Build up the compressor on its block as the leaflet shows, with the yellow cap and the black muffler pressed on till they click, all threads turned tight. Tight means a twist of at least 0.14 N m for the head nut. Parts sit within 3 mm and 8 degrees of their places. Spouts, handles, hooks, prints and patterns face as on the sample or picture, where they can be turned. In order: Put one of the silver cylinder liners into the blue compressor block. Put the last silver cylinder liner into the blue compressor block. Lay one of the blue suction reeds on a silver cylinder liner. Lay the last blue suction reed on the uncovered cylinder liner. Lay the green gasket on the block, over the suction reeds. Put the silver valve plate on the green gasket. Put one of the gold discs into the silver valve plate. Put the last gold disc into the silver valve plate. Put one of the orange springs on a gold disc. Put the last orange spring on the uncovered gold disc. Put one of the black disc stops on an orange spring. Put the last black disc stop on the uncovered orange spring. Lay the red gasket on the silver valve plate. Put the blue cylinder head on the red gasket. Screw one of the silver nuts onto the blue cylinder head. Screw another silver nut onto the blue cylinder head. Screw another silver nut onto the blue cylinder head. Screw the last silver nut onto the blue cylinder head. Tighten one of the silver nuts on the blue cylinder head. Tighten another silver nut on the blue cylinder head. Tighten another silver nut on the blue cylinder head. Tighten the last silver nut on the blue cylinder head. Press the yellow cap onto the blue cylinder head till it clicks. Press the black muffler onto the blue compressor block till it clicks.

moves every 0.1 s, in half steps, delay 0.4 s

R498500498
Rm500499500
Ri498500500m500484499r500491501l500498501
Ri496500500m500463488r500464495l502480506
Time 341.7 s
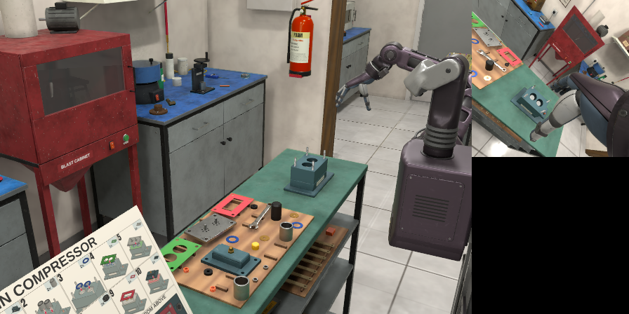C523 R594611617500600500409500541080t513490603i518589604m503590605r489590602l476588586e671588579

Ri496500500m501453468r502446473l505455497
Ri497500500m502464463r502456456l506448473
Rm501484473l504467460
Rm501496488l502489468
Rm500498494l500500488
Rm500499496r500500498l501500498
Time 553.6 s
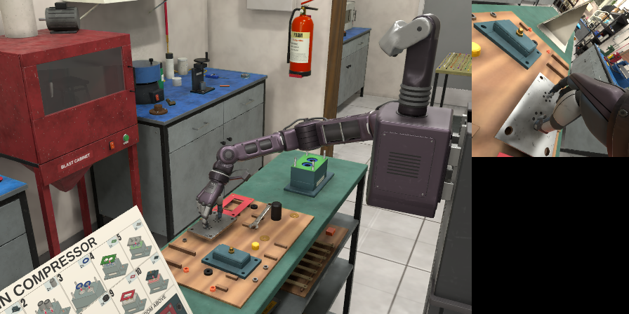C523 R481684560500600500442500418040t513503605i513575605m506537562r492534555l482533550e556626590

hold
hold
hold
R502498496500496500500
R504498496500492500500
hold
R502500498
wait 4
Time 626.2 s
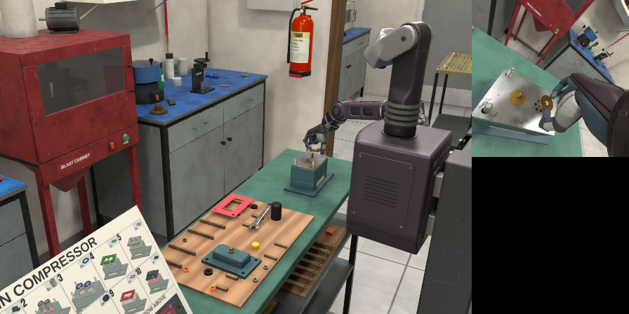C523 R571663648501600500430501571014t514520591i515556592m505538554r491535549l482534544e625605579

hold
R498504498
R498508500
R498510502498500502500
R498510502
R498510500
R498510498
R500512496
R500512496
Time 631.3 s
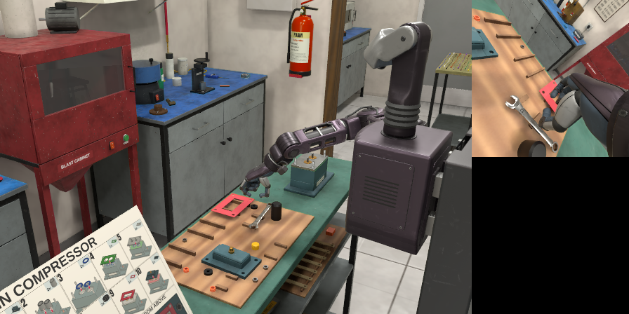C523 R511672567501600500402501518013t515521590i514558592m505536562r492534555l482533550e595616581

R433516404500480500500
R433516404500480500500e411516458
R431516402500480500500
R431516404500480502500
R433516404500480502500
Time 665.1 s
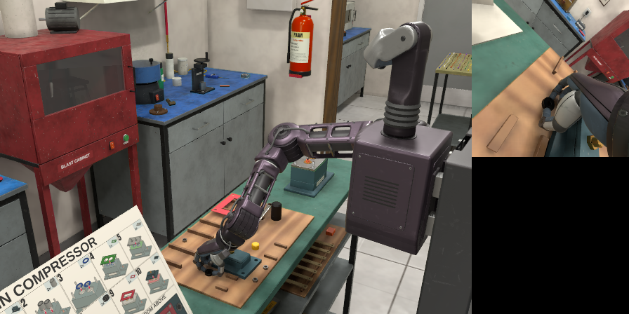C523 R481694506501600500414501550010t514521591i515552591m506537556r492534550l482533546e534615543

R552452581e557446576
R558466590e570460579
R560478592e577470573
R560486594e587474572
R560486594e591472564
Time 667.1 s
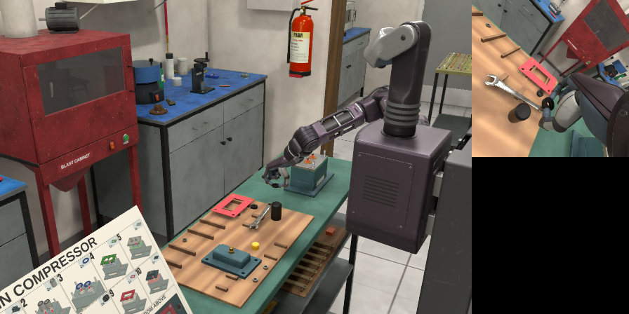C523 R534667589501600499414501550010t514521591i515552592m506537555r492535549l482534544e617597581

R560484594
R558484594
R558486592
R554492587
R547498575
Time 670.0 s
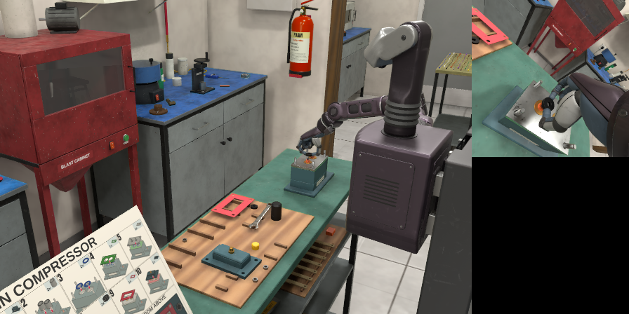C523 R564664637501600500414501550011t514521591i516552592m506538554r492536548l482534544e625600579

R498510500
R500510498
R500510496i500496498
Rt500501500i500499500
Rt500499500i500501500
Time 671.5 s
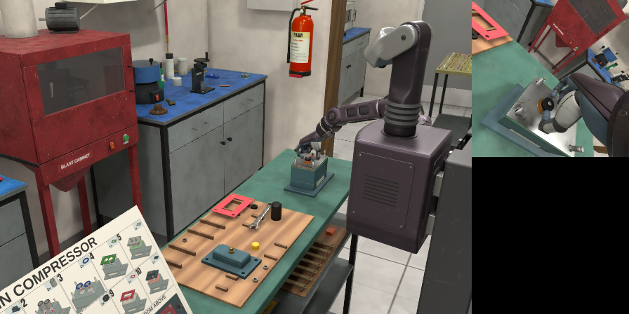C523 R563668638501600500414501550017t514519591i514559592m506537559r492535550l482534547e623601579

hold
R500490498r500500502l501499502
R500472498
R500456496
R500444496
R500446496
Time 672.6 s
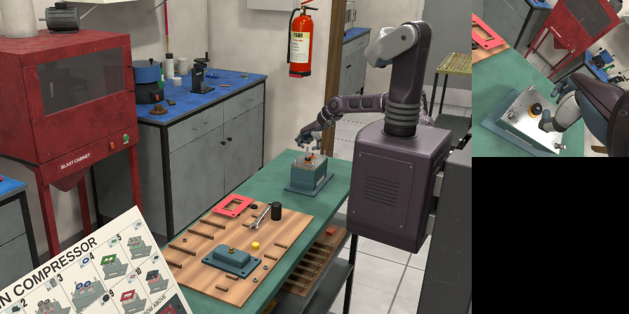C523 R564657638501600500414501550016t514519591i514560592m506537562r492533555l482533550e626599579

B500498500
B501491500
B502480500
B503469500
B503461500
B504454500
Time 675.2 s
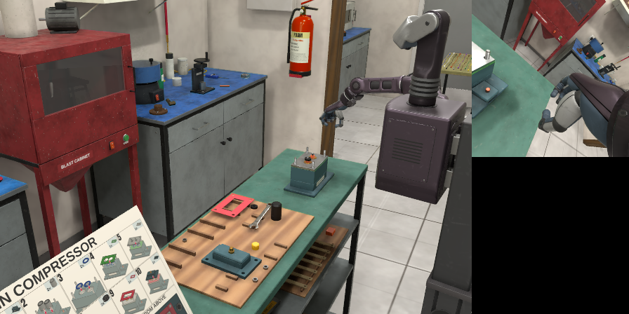C523 R594655689501600499414501550016t514519591i514560592m506537562r492533555l482533550e656598629

R448498435500470500500
R434512420500462500500
R430514415500460500500
R430514413500460500500
R430514413500460500500
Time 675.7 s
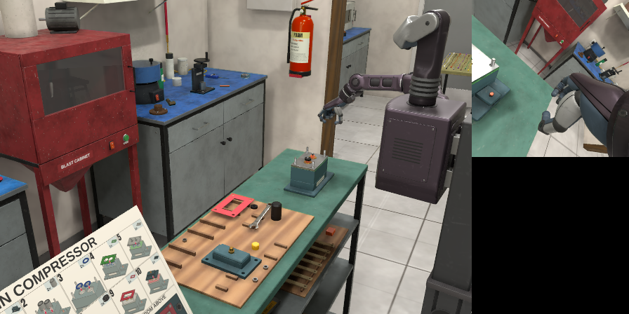C523 R589651684501600500410501543020t513516591i513563592m506537562r492533555l482533550e657597629

R430514413500460500500
R428516413498460500500
R428516413498460500500
R430516413498460500500
R430514415500460502500
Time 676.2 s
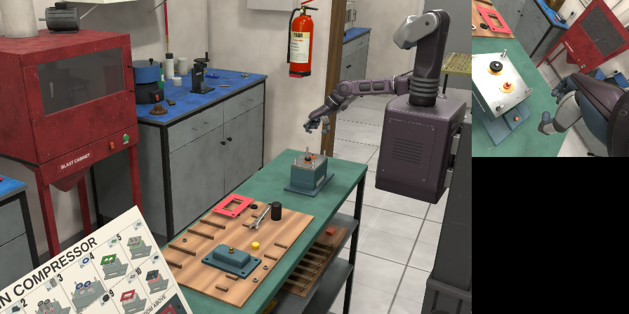C523 R572655663502600501400502510021t513516591i513563592m506537562r492533555l482533550e650598631

R428516413500460502500
R430520413500460500500
R430524413500460500500
R430530415500460500500
R430536415500460500500e405498490
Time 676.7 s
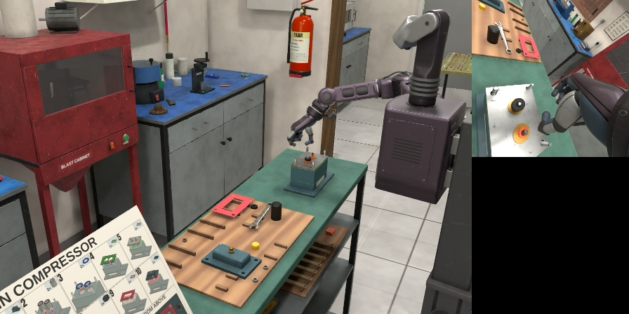C523 R554659642501600501403501475021t513516591i513563592m506537562r492533555l482533550e636600634

R432544416500460500500
R432546418500462502500
R434550416500462502500
R434548418500462500500
R436546420500464500500e409540454
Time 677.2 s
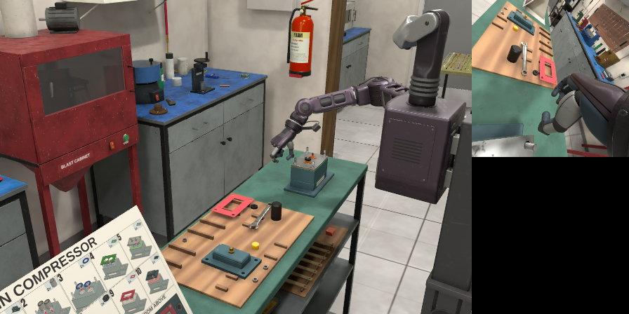C523 R536666621501600501418502443021t513516591i513563592m506537562r492533555l482533550e613602632

R443542426500468500500e417536452
R456532443500474502500e437528458
R471520462500482502500
R485510481
R495502490
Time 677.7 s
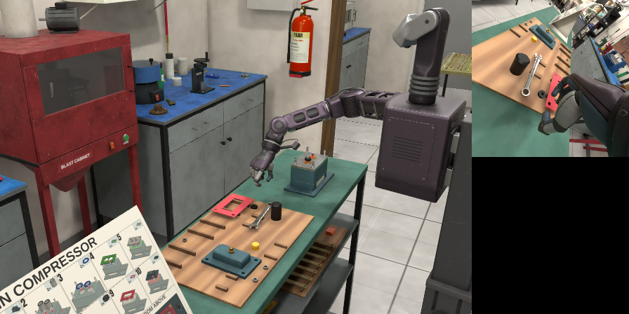C523 R520679601501600501441501419021t513516591i513563592m506537562r492533555l482533550e591613622

hold
hold
hold
hold
hold
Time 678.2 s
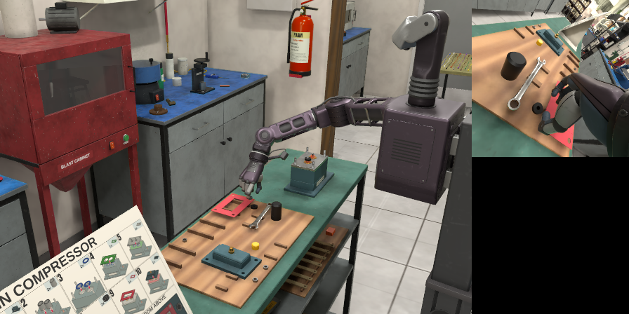C523 R514683594500600501450501414021t513516591i513563592m506537562r492533555l482533550e585616618

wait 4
R500520498
R500538500
R500544498
R500538498
R500532498
R500526498
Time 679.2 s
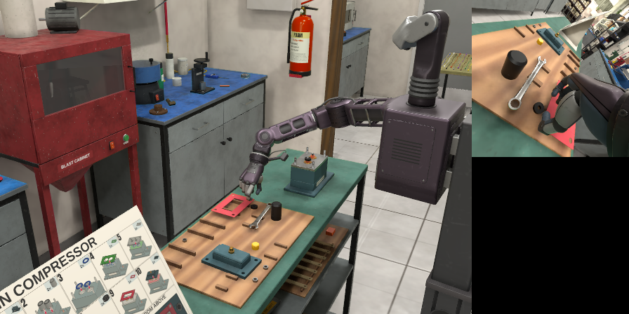C523 R514687594500600501450501414021t513516591i513563592m506537562r492533555l482533550e585619617

R500514498
hold
hold
Rt501505500i500496501
hold
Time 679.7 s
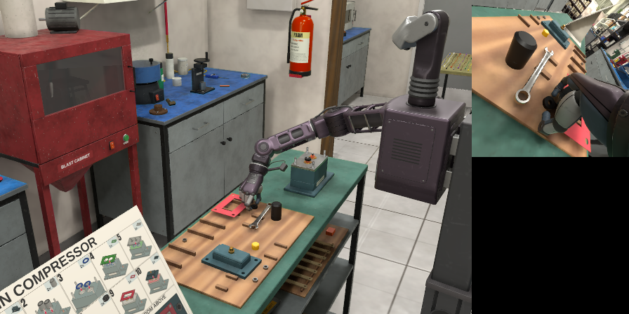C523 R514694595500600501450501414020t513516591i514562591m506537562r492533555l482533550e583624614

Ri500495501
Rt501503500i501495501
hold
Ri500495501
Rt500502499i500495500
Rt500501500i499500500
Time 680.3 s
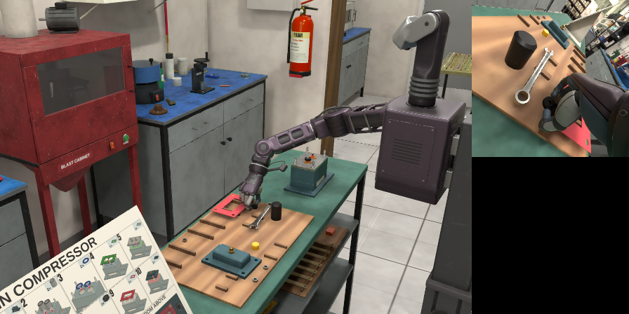C523 R514694594500600500450500414014t514521591i514558591m506537562r492533555l482533550e583624614

Rt500501499i500499499l500500499
Rt500503499i500497499m500500497r500500498l500500498
hold
Rt500503499i500496499r500500497l501500498
Rt500503499m500500497l501500498
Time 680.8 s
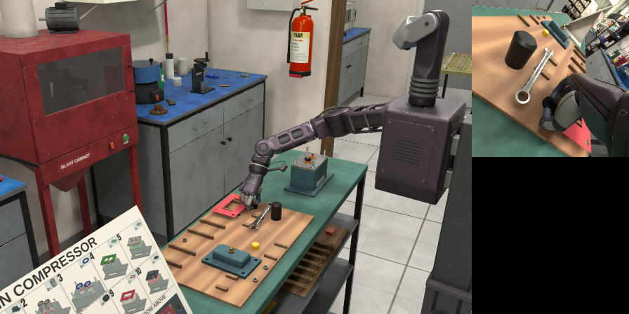C523 R514694594500600501450501414011t514522591i515555591m506537562r492533555l482533550e584624614

Rr500500498
Rt500503499m500500497r500500498l500500498
hold
R502490498m500500498r500500498l500500498
R502468500
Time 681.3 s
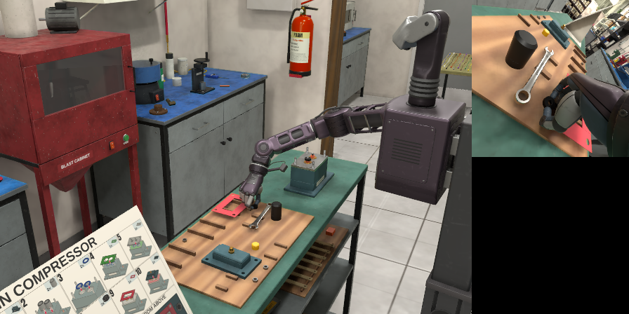C523 R514694595500600501450501414010t514523590i515554591m506537558r492533552l483533547e584624614

R511450509500506500500
R528444524500514500500e539452543
R547444541500524500500
R562444556500532500500
R570446563500538498500
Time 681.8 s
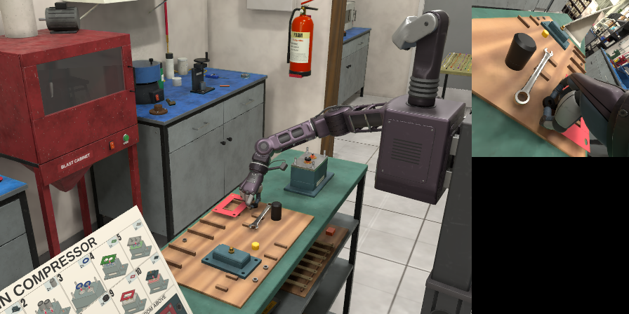C523 R514692595500600501450501414010t514523590i515555591m506537555r492533550l482533545e584622615

R573446567500540498500
R573446567500540500500i501495499m500500499r499501499l500501499e595450536
R573446567500538500500e600450527
R573450565500538500500e596458520
R573456567500538498500
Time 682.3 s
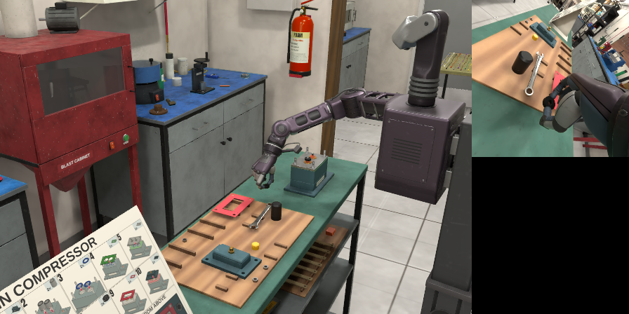C523 R527677608501600501430501429010t514523590i515555591m506537555r492533550l482533545e606608630

R573462569500540498500
R573472569500540500500r500501500l500501500
R573484567500540500500
R573492567500538498500e576498491
R568498564500536498500e565498488
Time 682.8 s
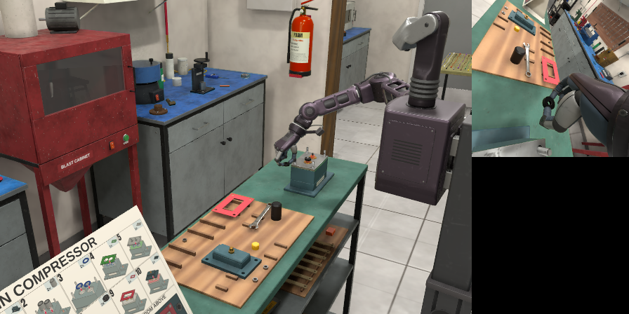C523 R546664625501600501410501457009t514523590i515554592m506537554r491534549l482534544e630598634

R562502558502534500500e559498486
R549508543502526500500
R530510528500518500500
R515512513
hold
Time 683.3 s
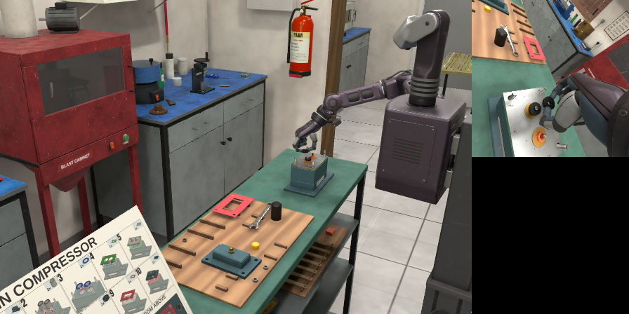C523 R564662642501600500401501489009t514523590i515554592m506537554r492535549l482535544e649598632

R500500500502500498500
hold
hold
hold
hold
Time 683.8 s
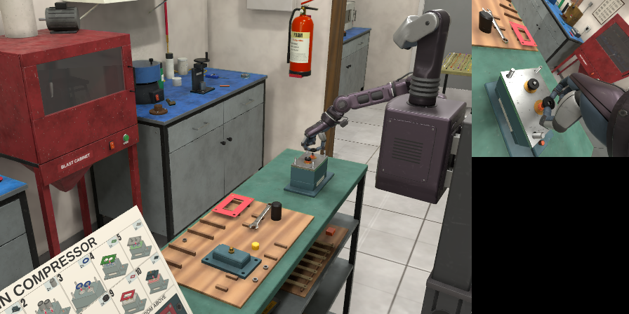C523 R570664648501600500400501500009t514523590i515554592m506537554r492535549l482535544e652598631

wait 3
R500500496
R500504496500500502500
R500508498
R498510498
R498512498500502500500
R498512496
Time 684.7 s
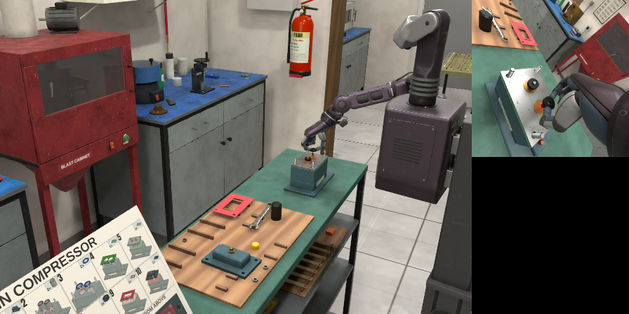C523 R570664648501600500400501500009t514523590i515554592m506537554r492535549l482535544e652599631

R500512496
R500512498t500502500r500501500
Rt500501500i500498499
R500502496t500499500i500501500r500499500
Rt500497500i500503500r500499500
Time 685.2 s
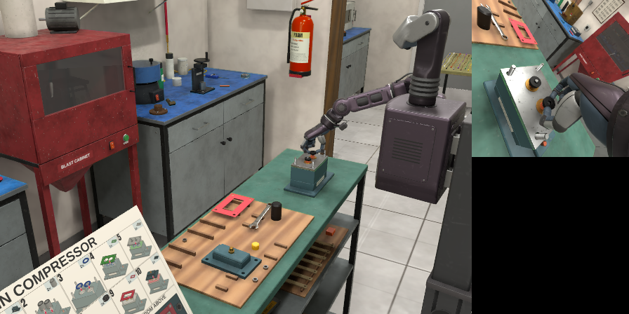C523 R569667648501600500400501501009t514523590i515554592m506537554r492535549l482535544e651599631

Rt500495501i500505500
Rt500496500
Rt500499500m500500503r500500502l500499502
Rt500500499m500500505
Rm500499506r500501504
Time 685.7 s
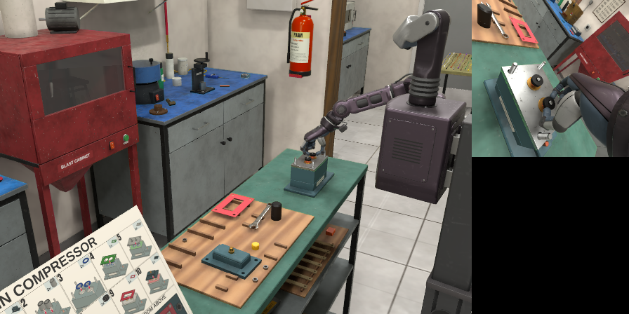C523 R569668648501600500400501501014t514520591i515557592m506537554r492534549l482535544e651600631

Rm500500505r500500503l501498503
Ri499500500r500500503l501499503
Rm500500502
Rr500500502
Rl500500501
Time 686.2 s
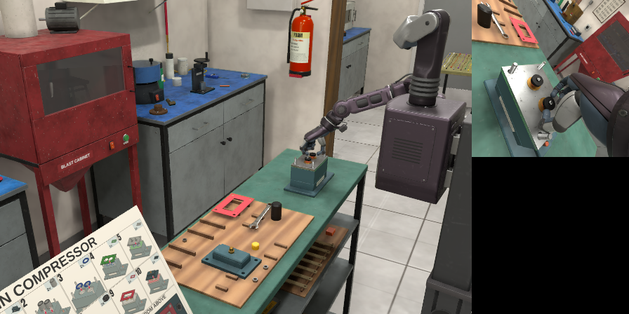C523 R569668648501600500400501501016t514519590i515560592m506536560r492535552l482534546e651600631

R498490496l500500501
R492468495r500499501l500500501
R475460484500504500500t499497500i499504499
R447470463500510500500
R422488447500514500500i500503500
R406494440500518500500t500499500e419486516
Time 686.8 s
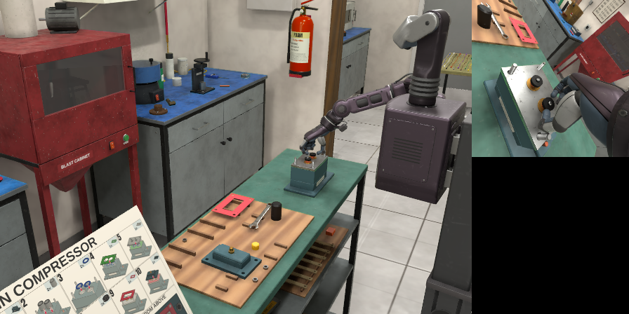C523 R569666648501600500400501501016t514519590i514560592m506536562r492534555l482533549e651599631

R400500437500518500500e409488512
R399506435500518500500e400494507
R401514434500518500500e394502499
R404518438500520502500
R406524438500520502500
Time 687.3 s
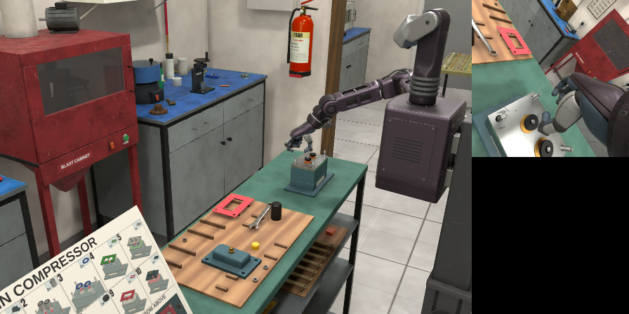C523 R550662636501600500401501513021t513516590i514563592m506536562r492533556l482533550e636596634

R406528438500518500500
R405532436500518500500
R406532438500518500500
R408532438500518502500e398530451
R408530440500518502500e400528441
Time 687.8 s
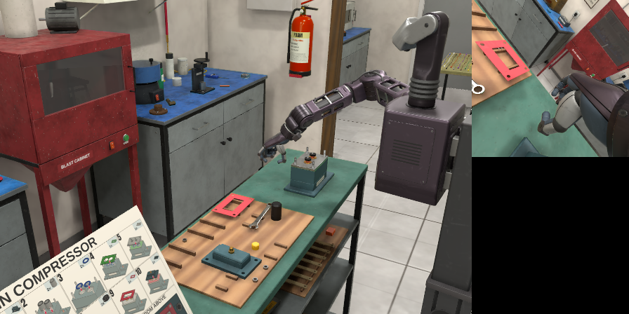C523 R526667621501600500404501528021t513516590i514563592m506536562r492533556l482533550e609599631

R410532440500518502500e403532432
R414530444500516500500
R425526451502514500500
R445516464502510500500
R468510478500508502500
